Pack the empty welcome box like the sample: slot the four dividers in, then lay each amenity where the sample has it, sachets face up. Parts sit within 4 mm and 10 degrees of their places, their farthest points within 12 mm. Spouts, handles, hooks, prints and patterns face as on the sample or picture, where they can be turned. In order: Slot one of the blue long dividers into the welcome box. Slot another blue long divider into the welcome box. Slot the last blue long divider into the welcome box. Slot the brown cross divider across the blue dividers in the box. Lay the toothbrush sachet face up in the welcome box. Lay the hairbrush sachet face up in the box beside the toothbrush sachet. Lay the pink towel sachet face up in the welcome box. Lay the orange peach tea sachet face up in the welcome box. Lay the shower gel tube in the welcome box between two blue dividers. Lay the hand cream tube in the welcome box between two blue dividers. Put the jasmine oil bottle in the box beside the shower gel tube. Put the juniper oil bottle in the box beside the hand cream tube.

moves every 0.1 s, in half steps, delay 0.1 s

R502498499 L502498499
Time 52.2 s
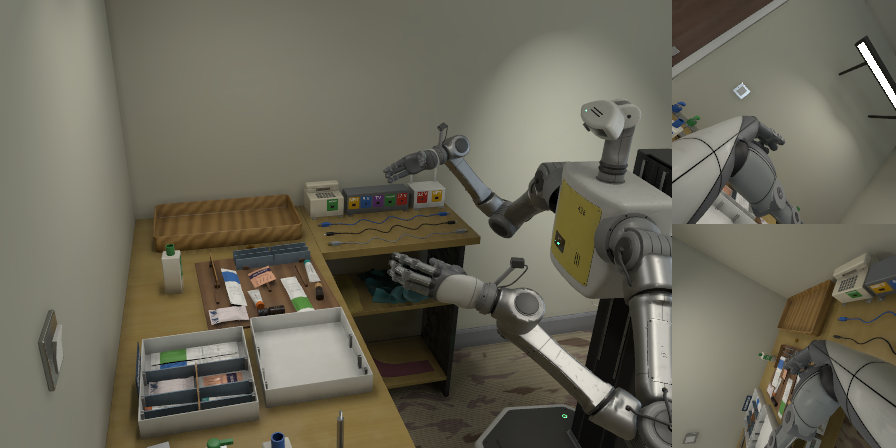C524 R556659706455498411419542540104t509490633i525612635m507613635r489613631e654717737 L544649531440494580576528559104t509510633i525388635m507387635r489387631e656709471

R502496499 L502496499
R503488500e499490498 L503488500e498490501
R503478500e499480498 L503478500e498480501
R504466499e500468500 L504466499e500468503
R503458497e498460501 L503460497e500462500
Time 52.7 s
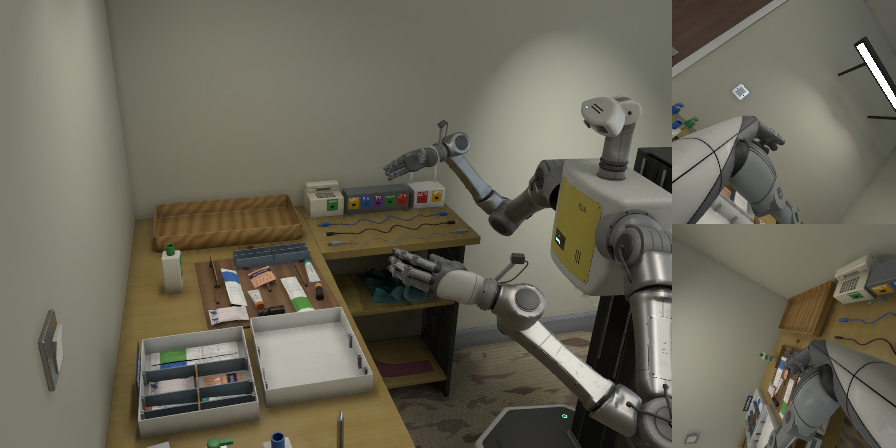C524 R556655706455498411419542540104t509490633i525612635m507613635r489613631e654714737 L544645531440494580576528559104t509510633i525388635m507387635r489387631e656706471

R502448499e497452503 L502448499e496452498
R502442499e494446505 L502442499e493446495
R503446500e495450504 L503446500e496450498
R503454500e498456501 L503454500e498456501
R502456499e499458498 L503456500e498458501
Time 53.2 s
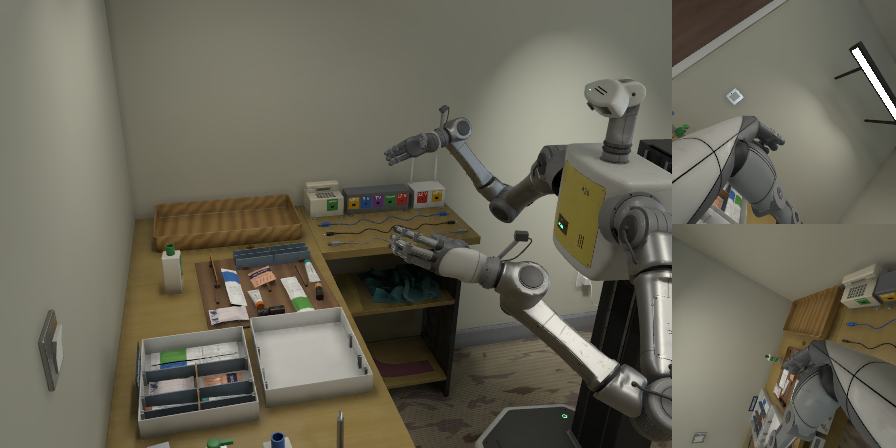C524 R556643706455498410419542540104t509490633i525612635m507613635r489613631e654703738 L544634531440494580576528559104t509510633i525388635m507387635r489387631e656695470

R502454499e499456498 L502454499e498456501
R502452499e500454500 L503454497e500454500
R503452500e500454500 L504454499e500456500
R504452499e498454501 L504452499e497454500
R504454499e497458500 L503454500e496456501
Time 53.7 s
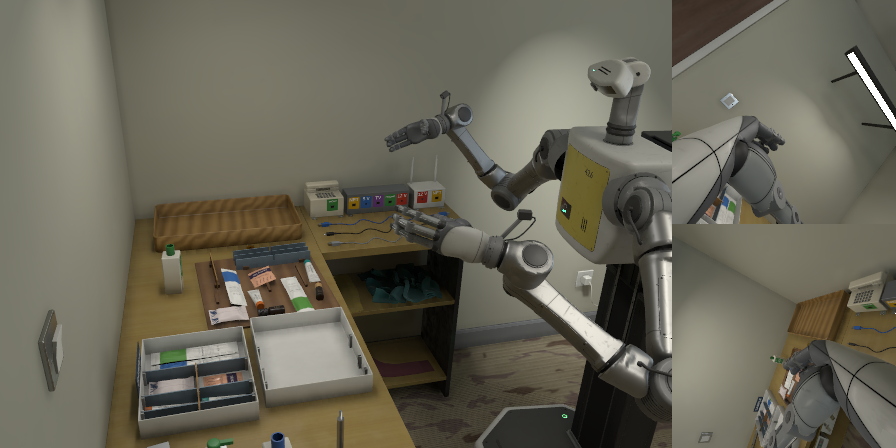C524 R556631706455498410419542540104t509490633i525612635m507613635r489613631e654689738 L544621531440494580576528559104t509510633i525388635m507387635r489387631e656681470

R502458499e499460498 L502458499e498460501
R502456499e499458498 L502456499e498458501
R502454499e500456500 L502454499e498456501
R504452499e500454500 L503454500e498456501
R503454500e499456498 L504456499e498458501
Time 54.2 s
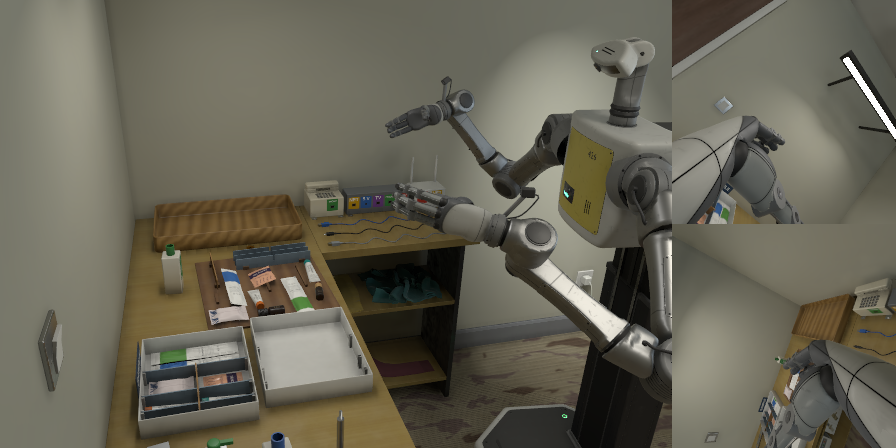C524 R556619706455498411419542540104t509490633i525612635m507613635r489613631e654678738 L544610531440494580576528559104t509510633i525388635m507387635r489387631e656670470

R503454500e497456500 L504454499e498456501
R502454499e497456500 L502454499e497456500
R503454497e499456498 L502454499e497456500
R503454497e499456498 L502454499e498456501
R503454500e499456498 L504454499e498456501
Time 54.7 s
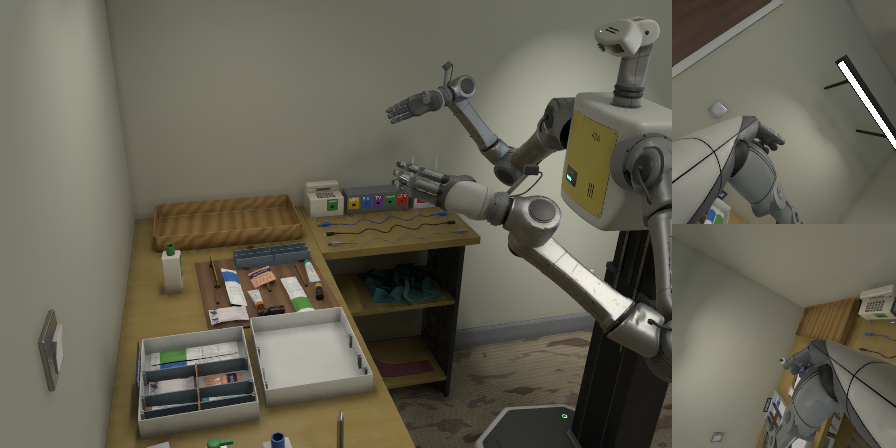C524 R556609706455498410419542540104t509490633i525612635m507613635r489613631e654669738 L544599531440494580576528559104t509510633i525388635m507387635r489387631e656661470

R503460500e500458497 L504460499e501460502
R503468500e505466493 L504468499e504466505
R503478497e503476495 L502478499e502478506
Le500490503
hold
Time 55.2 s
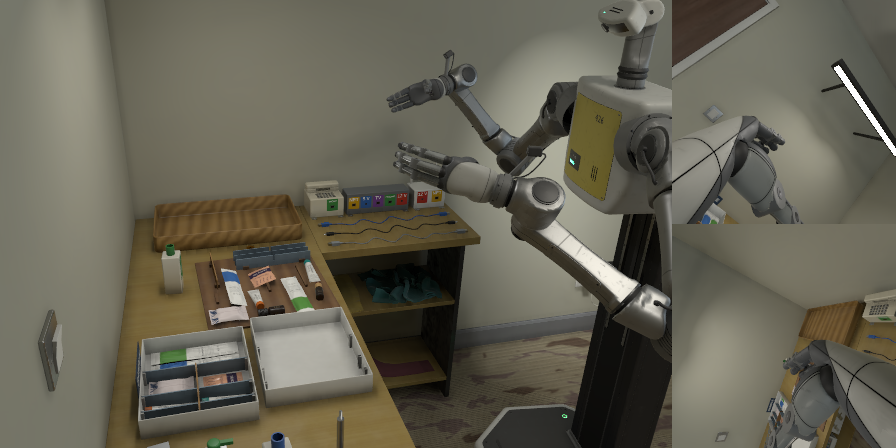C524 R557601706455498410419542540104t509490633i525612635m507613635r489613631e655659737 L544591531440494580576528559104t509510633i525388635m507387635r489387631e656651471

hold
R503496500
R503496500
hold
B504497505
B512492515
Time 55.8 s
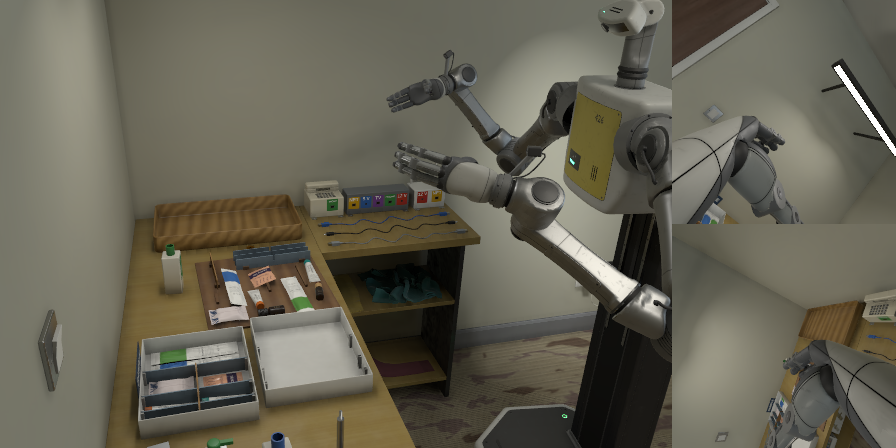C524 R556601706455498410419542540104t509490633i525612635m507613635r489613631e654659737 L544591531440494580576528559104t509510633i525388635m507387635r489387631e656651471

B523485528
B533480539
B541474549
B548470557
B554467564
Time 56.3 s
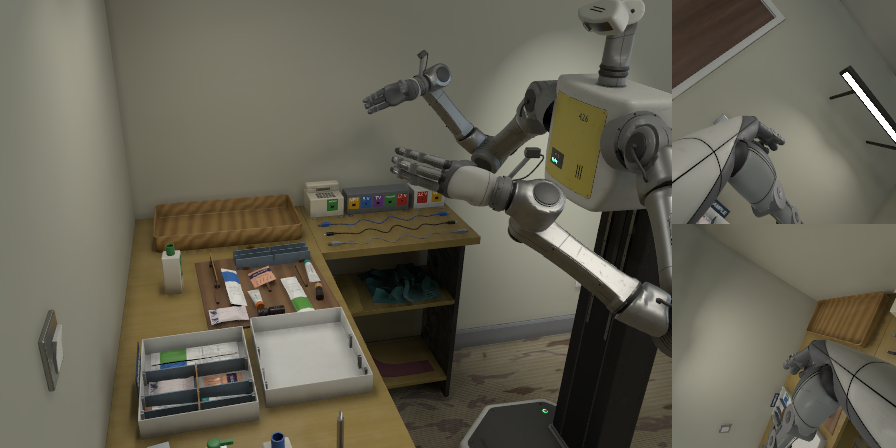C524 R529601696467498406414542529104t509490633i525612635m507613635r489613631e617659740 L539591521431494572568528568104t509510633i525388635m507387635r489387631e658651477

B558466568
B560465571
B560465571
B559466570
B554468565
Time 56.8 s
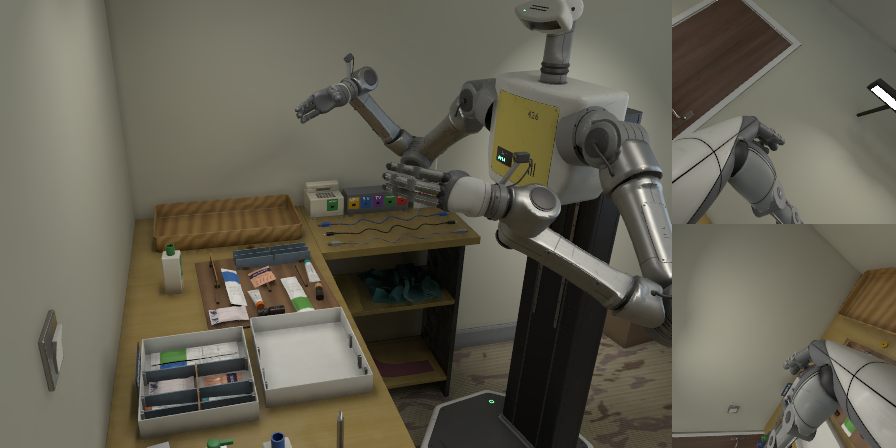C524 R484601672489498401410542509104t509490633i525612635m507613635r489613631e566659735 L532591503417494555551528581104t509510633i525388635m507387635r489387631e659651485

B548471558
B541474550
B533479539
B524485528
B513492516
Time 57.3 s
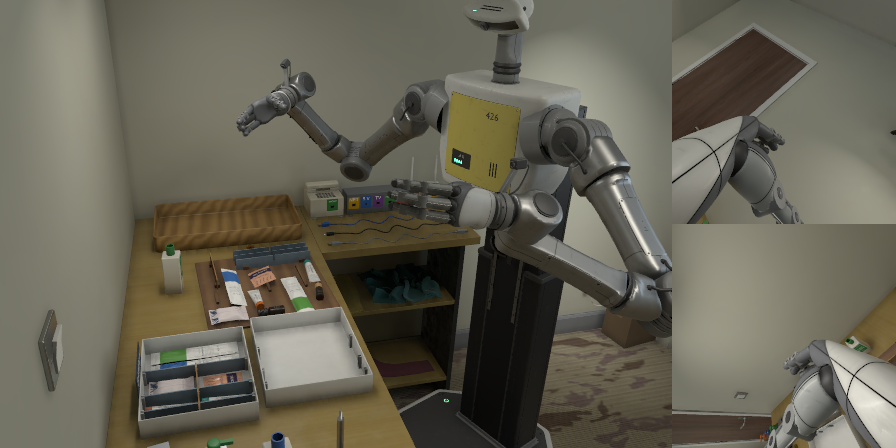C524 R449601640509498400410542491104t509490633i525612635m507613635r489613631e515659718 L530591485407494537534528590104t509510633i525388635m507387635r489387631e659651493

hold
hold
hold
hold
hold
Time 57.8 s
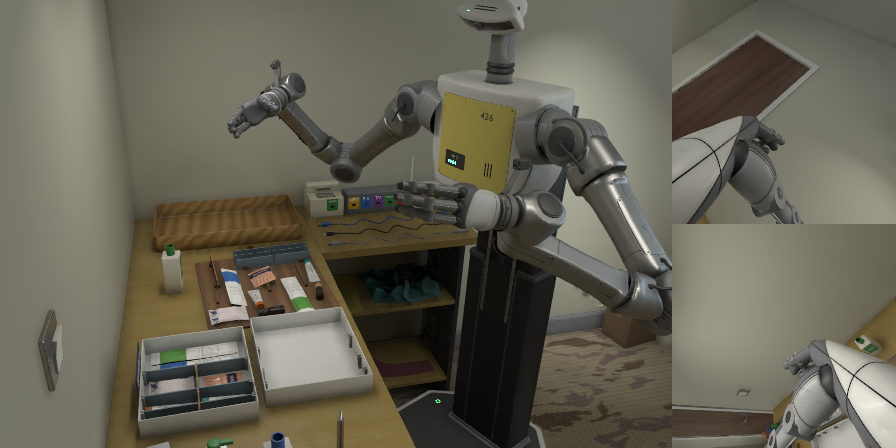C524 R448601637511498401410542489104t509490633i525612635m507613635r489613631e512659717 L532591483406494535532528591104t509510633i525388635m507387635r489387631e659651494

hold
hold
hold
R505480522490494498500t500501500i500499500m500499500r500499500 L517486489497500500500
R500464541477486493500t501504501i500495501m500495500r500495500 L527474473493500498500
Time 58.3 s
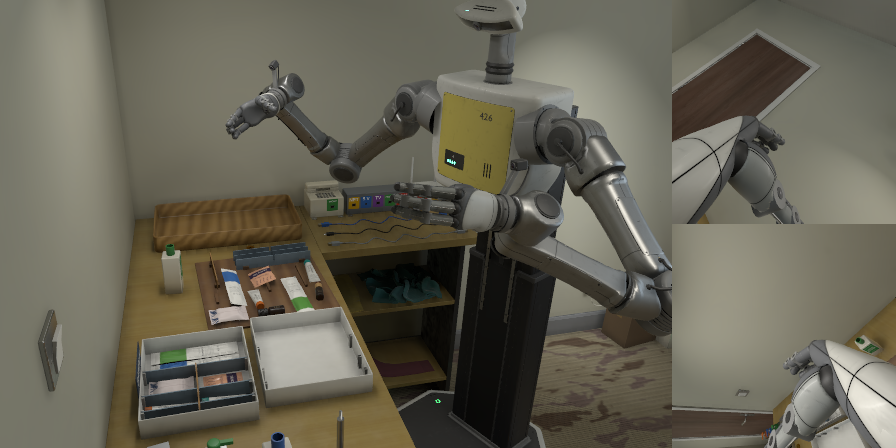C524 R447601637511498401410542489104t509490633i525612635m507613635r489613631e512659716 L531591483406494535532528591104t509510633i525388635m507387635r489387631e659650493

R497448559466478489500t501508501i500492501m500492500r500492500 L540460457489498496500
R497440567459472487500t502510500i500490500m500490500r500490500 L549454450488498494500
R498436571454470488500t502511500i500490500m500489500r500489500 L546456455488498494500
R500438570454470488500t502509500i500491499m500489500r500489500 L535466467492498496500
R499440568454472488500t502509500i500491500m500489500r500489500 L519480482
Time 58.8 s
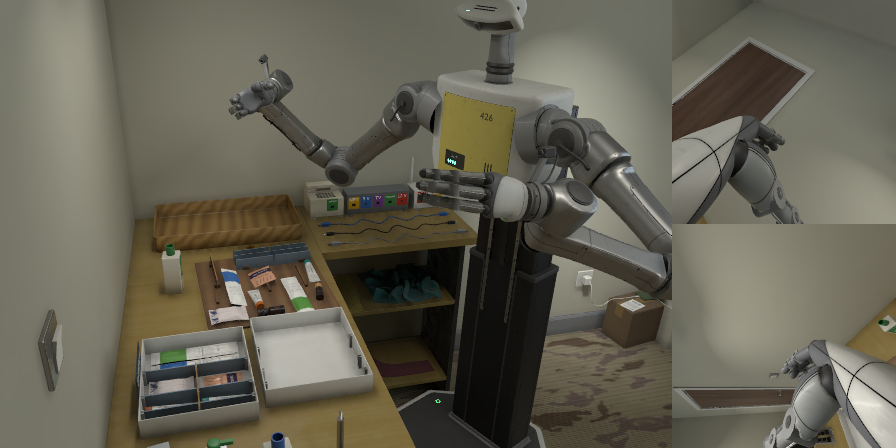C524 R447588651528468409419543460084t511501634i525600636m506602635r489602631e508661712 L540583473406501534533534588104t509510633i525388635m507387635r489387631e671636489

R498442564453470487500t502510500i500490500m500489500r500489500
R499442562453470487500t502511500i500489500m500489500r500489500
R500442560453470487500t502510500i500489500m500489500r500489500
R502442560453470487500t502510500i500489500m500489500r500489500
R504442559453470487500t501509500i500489500m500488500r500489500
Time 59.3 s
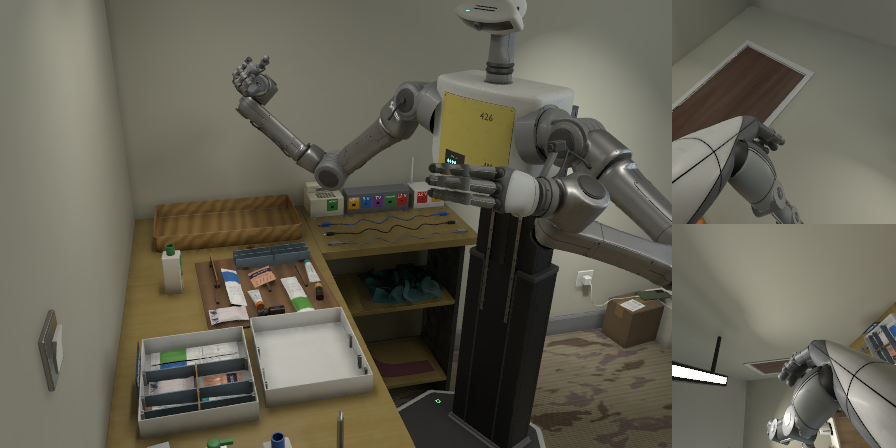C524 R446570671543430443440526424049t513517634i525583636m506583635r489583631e499660700 L542581471406502534532535588104t509510633i525388635m507387635r489387631e673632489

R503440557453470487500t501509500i500489500m500489500r500489500
R503438557453470487500t501509500i500494500m500495500r500495500
R504438559453470487500t500501500i500499500m500499500r500496500
R505438557453470487500t500507498i500494498m500497499
R505434560453472487500t500499500i500498500m500498500
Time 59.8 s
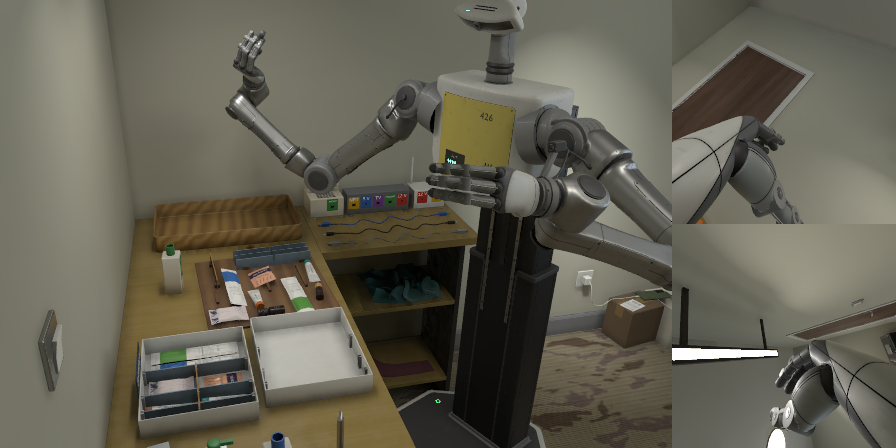C524 R446554688542410487464496407028t515528634i525572636m506572635r489571631e491659687 L542581471406502534532535588104t509510633i525388635m507387635r489387631e673632489

R506432562455472485500t500503500
R506432565455470485500t500502500i499500500m500499500
R504436562455470483500t501517496i499491497m500495498
R494462546459476474500t500501501i501500500m501500500
R481496528465480464500t500503500i500498500m500499500
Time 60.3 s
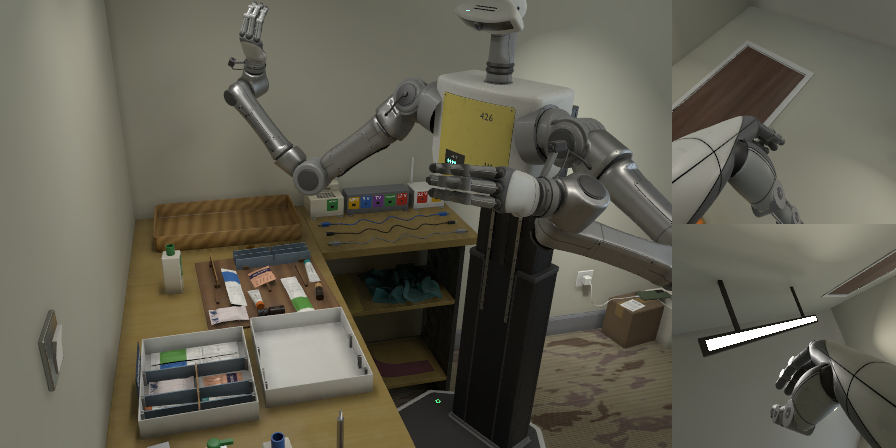C524 R446538705527409532485463408012t517538632i524565634m506567634r489570631e485657675 L542581471406502534532535588104t509510633i525388635m507387635r489387631e673632489

R468536502478486454500t499492502i501505502m500503501
R463562483488490448500
R461574475493492447500
R463572473494490445500
R463568473494490445500
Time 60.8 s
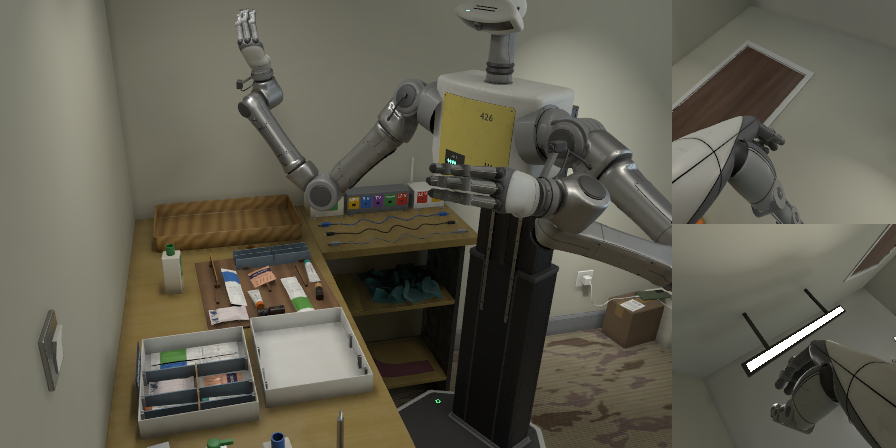C524 R436548704489412547478456413021t515532634i525569636m507570635r489570631e496668674 L542581470406502534532535588104t509510633i525388635m507387635r489387631e673632489

R463566473497492446500
R464562475497492446500
R465560477496492447500
R467560478494492445500
R465558477496490444500
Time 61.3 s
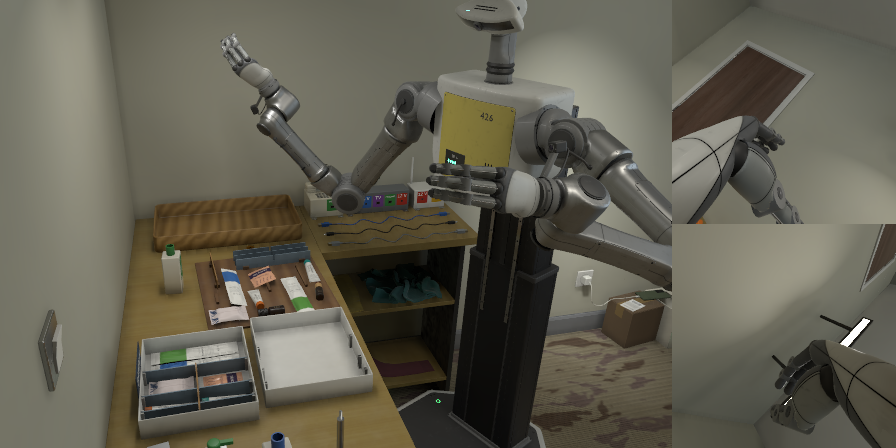C524 R423568697444433548464467413022t515531634i525569636m507570635r489570631e518674700 L542581471406502534532535588104t509510633i525388635m507387635r489387631e673632489

R464558475496490444500
R463556476496490444500
R460556476496492444500
R459556474496490444500
R459558474496490444500
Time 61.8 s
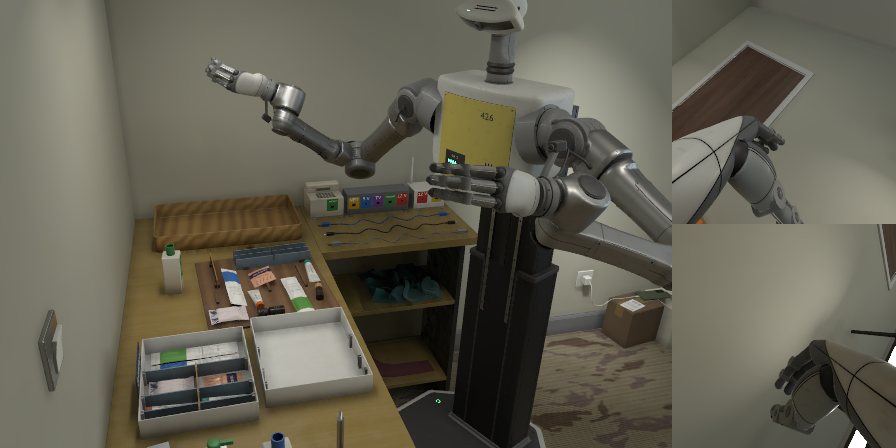C524 R412585691416470545458483411022t515531634i525569636m507570635r489570631e522651731 L542580471406502534532535588104t509510633i525388635m507387635r489387631e673632489

R459558474495490443500
R457560473493492444500
R454562473494492445500
R452564472494492445500
R454566473496490444500
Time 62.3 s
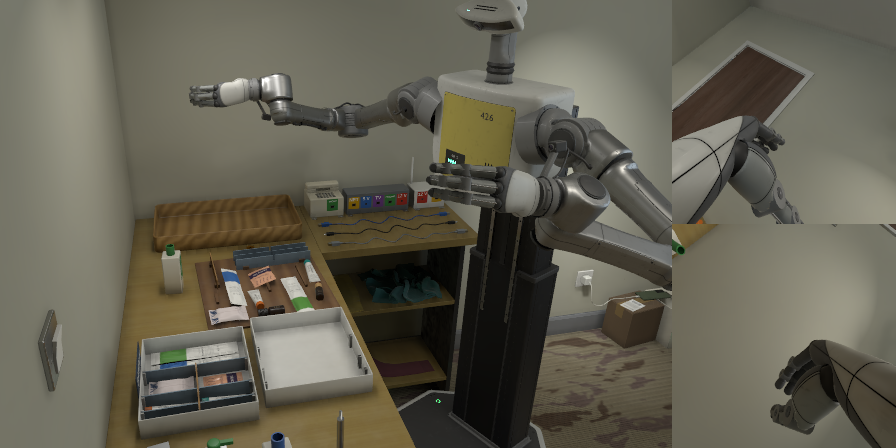C524 R400604683409515539460499408022t515531634i525569636m507570635r489570631e513623742 L542581471406502534532535588104t509510633i525388635m507387635r489387631e673632489

R471572474496488444500
R496578480494484445500
R537584488494480448500
R569584496496478451500e525446521
R588586498495476453500e529466520
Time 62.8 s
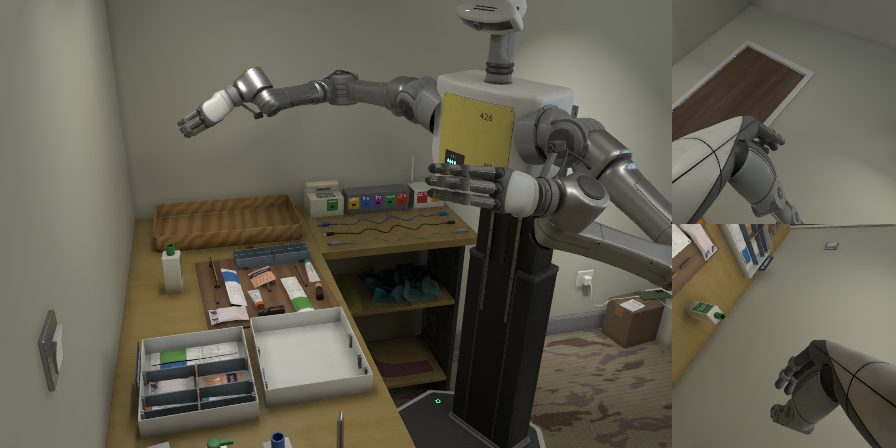C524 R399627678422556528475512404022t515531634i525569636m507570635r489570631e511601745 L542581470406502534532535588104t509510633i525388635m507387635r489387631e673632489

R584580499496476457500
R554550497497484471500
hold
hold
R500496500
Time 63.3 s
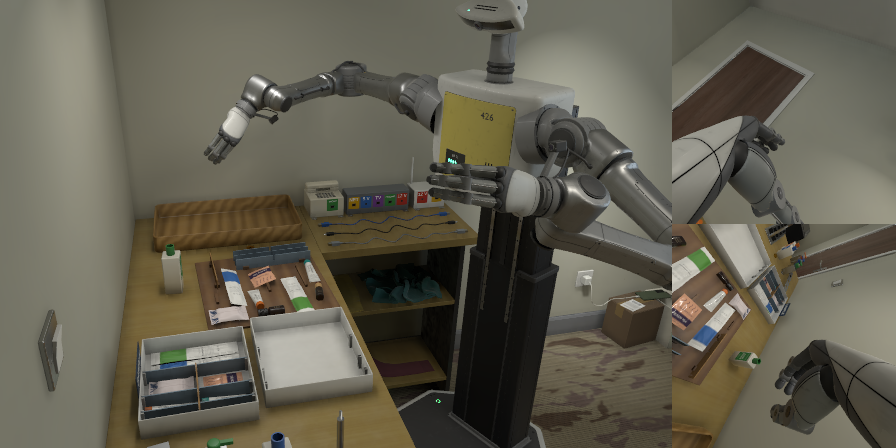C524 R413641677436575517491515401022t515531634i525569636m507570635r489570631e514598747 L542581471406502534532535588104t509510633i525388635m507387635r489387631e673632489

hold
hold
R504496502 L507498502
R505496503 L508498501
hold
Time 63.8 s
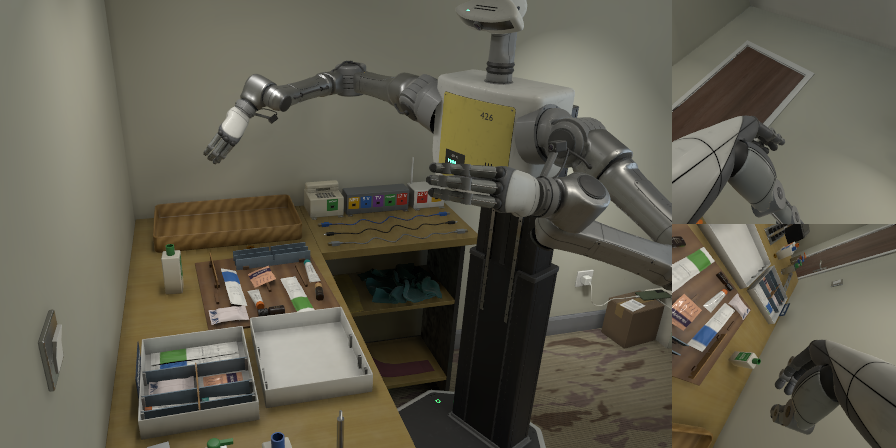C524 R413641677436575517491515401022t515531634i525569636m507570635r489570631e515598748 L543580471406502534532535588104t509510633i525388635m507387635r489387631e673632489

hold
hold
R508504501499498496500
R537534501499490480500
R567566500499480464500
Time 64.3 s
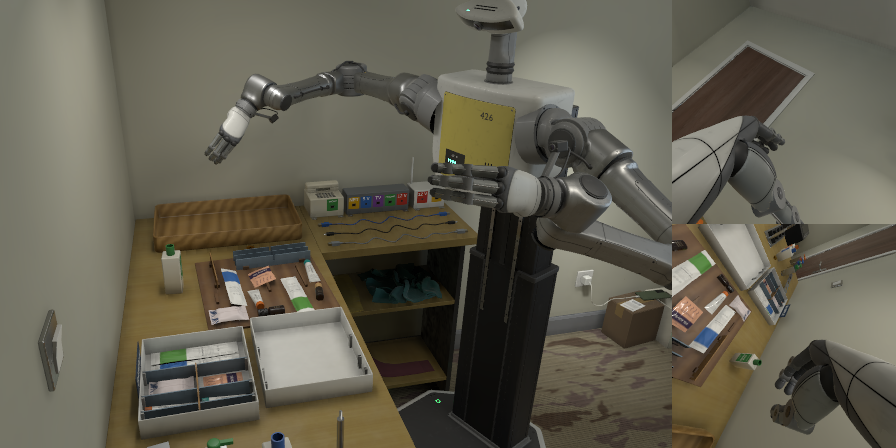C524 R416644677439578515494515401022t515531634i525569636m507570635r489570631e515598748 L543580471406502534532535588104t509510633i525388635m507387635r489387631e674632489

R587586499497474456500
R590590499496474451500
R588590498496474451500
R586590497498474453500
R586590497498476453500
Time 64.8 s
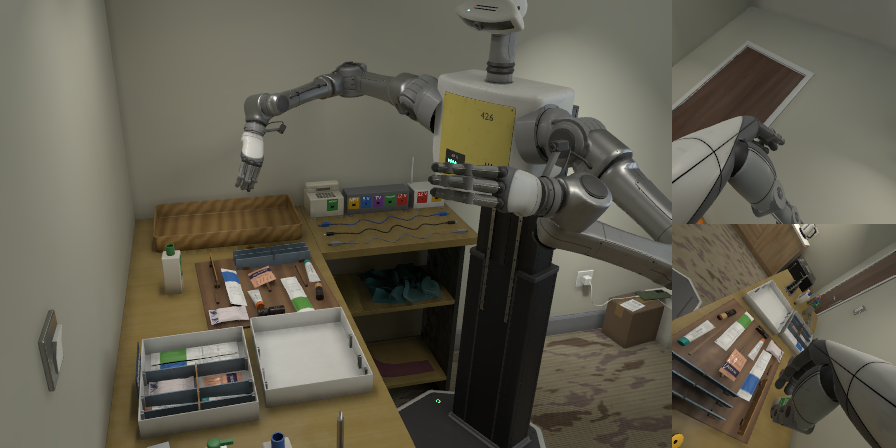C524 R439667676472596503522509403022t515531634i525569636m507570635r489570631e515600747 L543580471406502534532535588104t509510633i525388635m507387635r489387631e674632489

R584588499499478454500
R570572497498482463500
R551552500497486474500
R528526500499492486500e487516490
Re491498495
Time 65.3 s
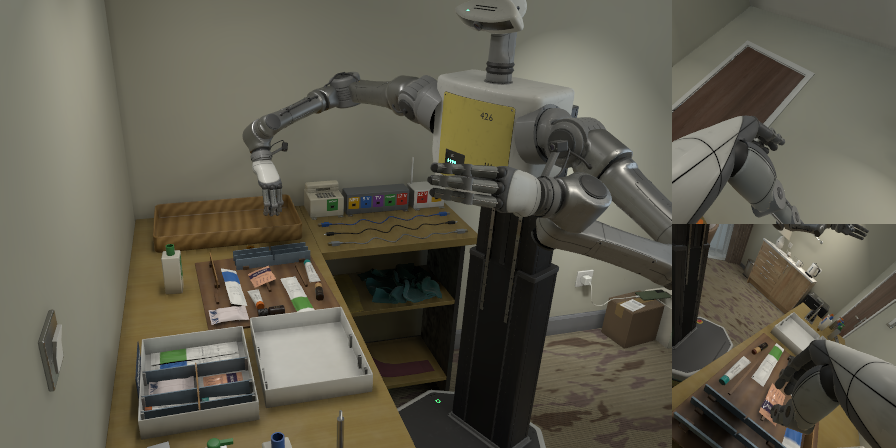C524 R455684676499600500537500407022t515531634i525569636m507570635r489570631e511607745 L543580471406502534532535588104t509510633i525388635m507387635r489387631e674632489

hold
hold
R503498500
hold
L501498502
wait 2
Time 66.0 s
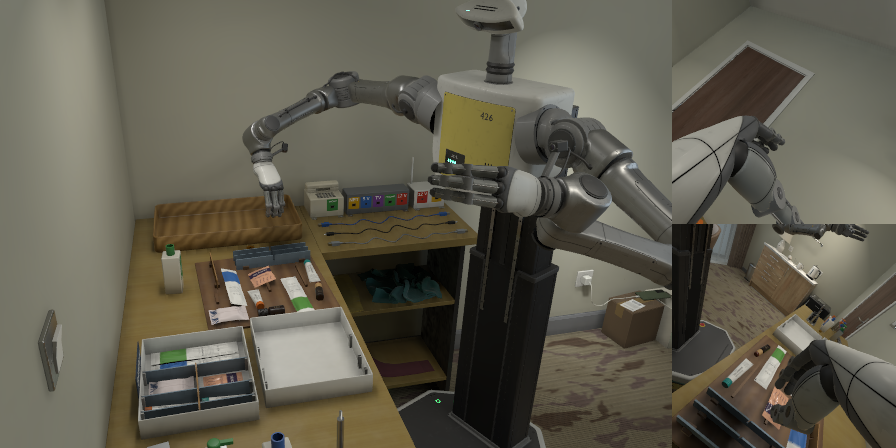C524 R455684676500600500537500407022t515531634i525569636m507570635r489570631e510606744 L543580471406502534532535588104t509510633i525388635m507387635r489387631e673632489

hold
R502520499
R500546497
R496572495
R495588494
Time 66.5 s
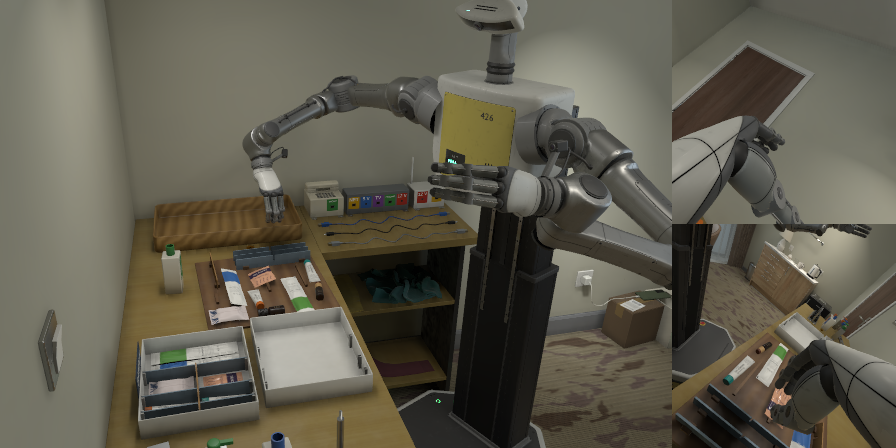C524 R455690675500600500537500407022t515531634i525569636m507570635r489570631e510609744 L543580471406502534532535588104t509510633i525388635m507387635r489387631e673632489

R495596494
R496592495
R500576497
R502556499
R503530500
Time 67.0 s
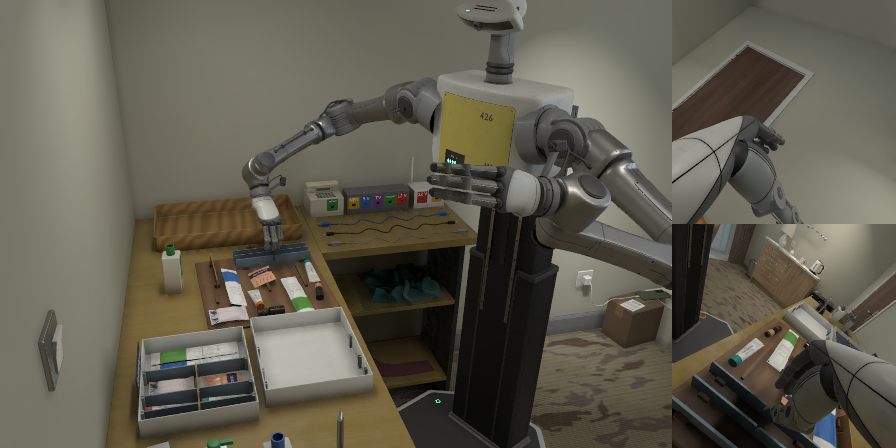C524 R454714674500600500537500407022t515531634i525569636m507570635r489570631e509629737 L543580471406502534532535588104t509510633i525388635m507387635r489387631e673632489

hold
hold
hold
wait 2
R500498500
hold
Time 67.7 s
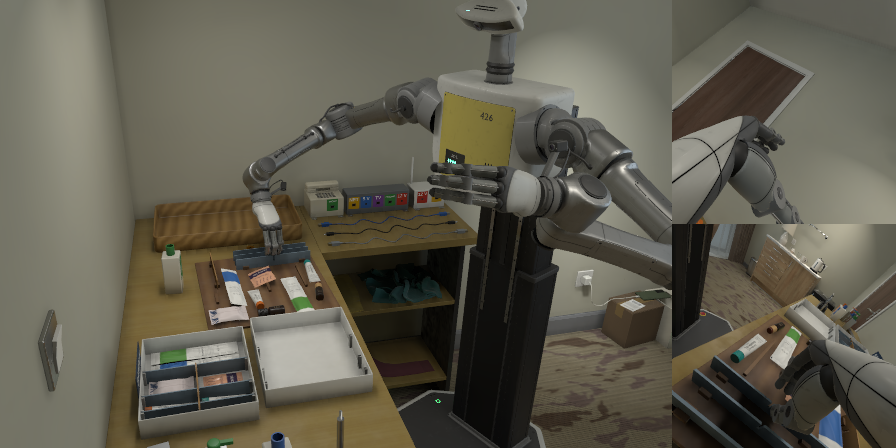C524 R454715674500600500537500407022t515531634i525569636m507570635r489570631e509630737 L543580471406502534532535588104t509510633i525388635m507387635r489387631e673632489

hold
hold
R501512502t500503500i500496500m500497500r500496500
R501524502t501504500i500494500m500495500r500495500
R503534500t501504500r500495500
R503532500t501504500i500494500m500495500r500495500
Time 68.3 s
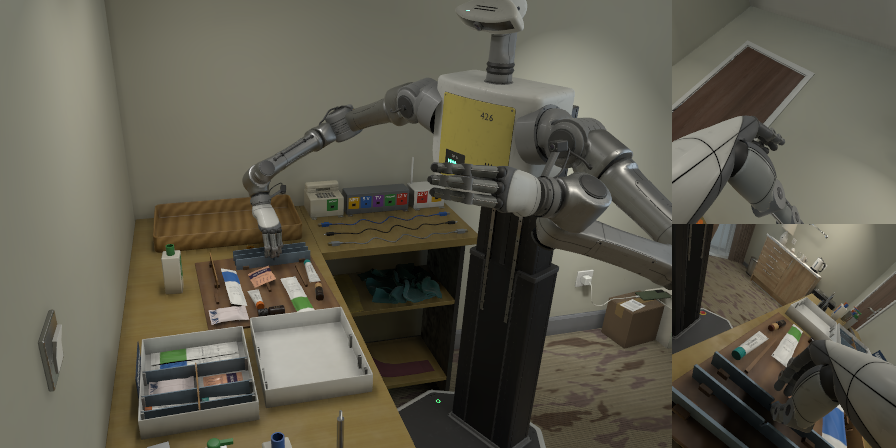C524 R453719674500600500537500407016t516534634i525565636m507567635r489566631e509632736 L543580471406502534532535588104t509510633i525388635m507387635r489387631e673632489

R503524500i500494500m500495500r500495500
R501514502t500503501i500494500m500495500r500495500
Rt500503500i500494499m500495500r500494500
R503502500t501504500m500495500r500495500
Rt501506500m500495500r500496500
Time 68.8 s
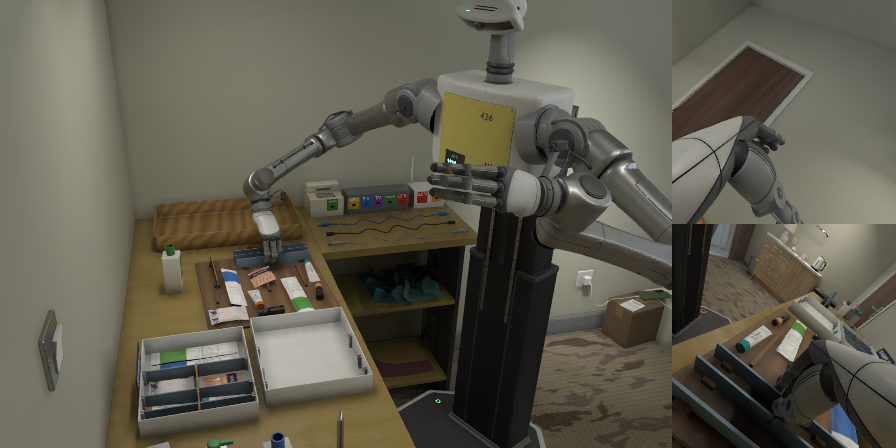C524 R454724674500600500537500407003t517539634i526557636m507559635r489558632e509636734 L543580471406502534532535588104t509510633i525388635m507387635r489387631e673632489

Rt500504499i499497499m500500499r500495500
Rt501511496i498493497m500499498
Rt502518492i497488495m500497497
Rt502520492i497487495r500496498
Rt502520493m499496499r500495498
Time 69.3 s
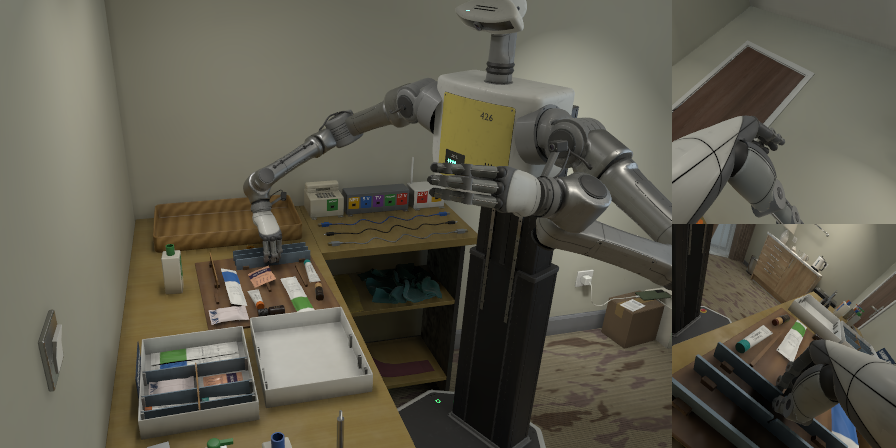C524 R454724674500600500537500407000t517542634i525556635m507556634r489554632e509636734 L543580471406502534532535588104t509510633i525388635m507387635r489387631e673632489

R503492500t501519493
R503470500t501519493e494478508
R501444502t501520492e490456516
R502422496t501520492e491444520
R506412485t501520492e494448518
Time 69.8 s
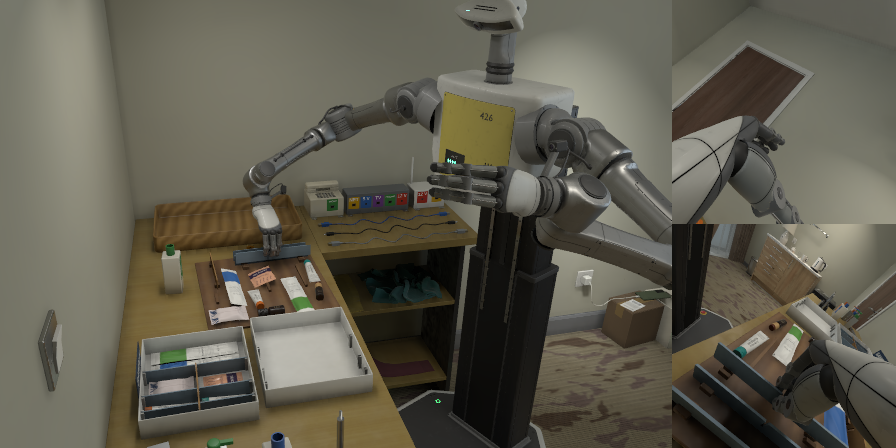C524 R454714674500600500537500407000t517541634i525556636m506555634r489553632e508628737 L543580471406502534532535588104t509510633i525388635m507387635r489387631e673632489

R515426455t501519492e491464508
R522448420t501519492
R530474391t501519492 L502500499
R533490375499502498500t501519493
R536500370t501519493
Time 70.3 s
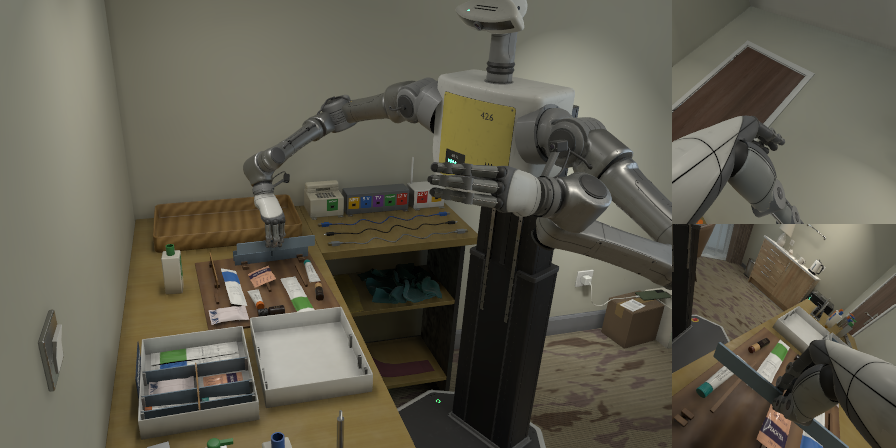C524 R459703653500600501537500407000t517541634i525555635m506555634r489553632e504626734 L543580470406502534532535588104t509510633i525388635m507387635r489387631e673632489

R536500370t501519493
R536500370498502501500t501520493
R536500370t500520493
R536502370t500520493
R536502370498502501500t500520492
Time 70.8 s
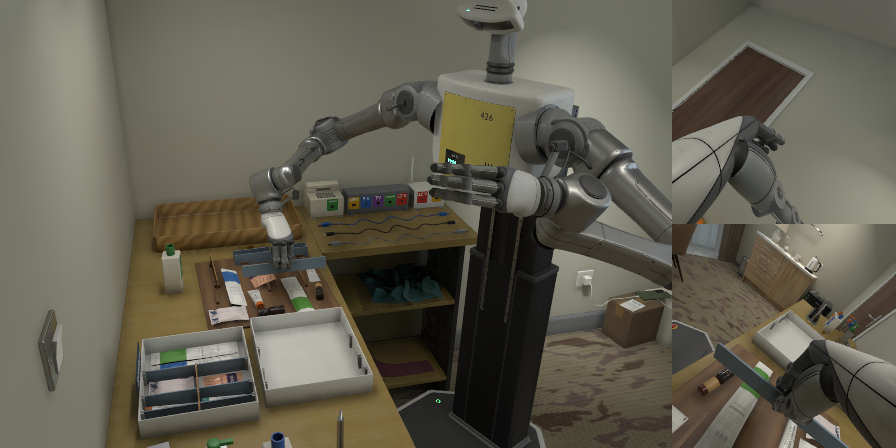C524 R468704619500600501535501406000t517541634i525555635m506555634r489553632e495641718 L543580471406502534532535588104t509510633i525388635m507387635r489387631e673632489

R536500370t500519492
R536500373t500519492
R536500373497502500500t500519492
R537500372t500519492
R536500370t500519492e492550380
